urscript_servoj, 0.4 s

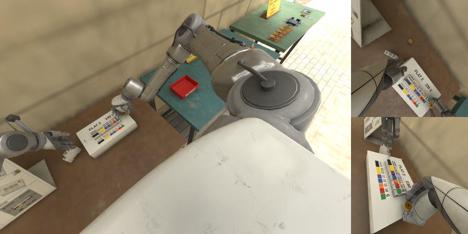R joints 70 47 -114 92 11 -17 83, 633 -130 81, 0 0 -100, 73 68 0, 32, tips 15 27 134, 26 75 135, 7 75 135, -11 44 71. L joints 30 34 -25 93 -124 77 -61, 617 83 194, 15 -88 -45, -27 -48 84, 40, tips 30 -104 101, 29 -155 104, 5 -166 111, -19 -156 105. Torso joints 935. Base. Head -43 58. Camera 104 -47 759, 38 -36 -85, -69 -73 0
servoj([1.2135, 0.8191, -1.9907, 1.6092, 0.1989, -0.2902, 1.4457]) # right
rq_move(177) # right
set_thumb([0.015, 0.027, 0.134]) # right
set_index([0.026, 0.075, 0.135]) # right
set_middle([0.007, 0.075, 0.135]) # right
set_ring([-0.011, 0.044, 0.071]) # right
servoj([0.5221, 0.5855, -0.4414, 1.6236, -2.1711, 1.3361, -1.0690]) # left
rq_move(157) # left
set_thumb([0.030, -0.104, 0.101]) # left
set_index([0.029, -0.155, 0.104]) # left
set_middle([0.005, -0.166, 0.111]) # left
set_ring([-0.019, -0.156, 0.105]) # left
set_torso([0.935])
set_base([0.000, 0.000, 0.0000])
set_head([-0.7561, 1.0176])

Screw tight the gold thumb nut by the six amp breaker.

servoj([1.2116, 0.8200, -1.9891, 1.6030, 0.2001, -0.2742, 1.4410]) # right
rq_move(196) # right
set_thumb([0.016, 0.032, 0.134]) # right
set_index([0.026, 0.071, 0.136]) # right
set_middle([0.007, 0.070, 0.135]) # right
set_thumb([0.031, -0.104, 0.101]) # left
set_middle([0.005, -0.165, 0.111]) # left
set_base([0.000, 0.000, -0.0004])
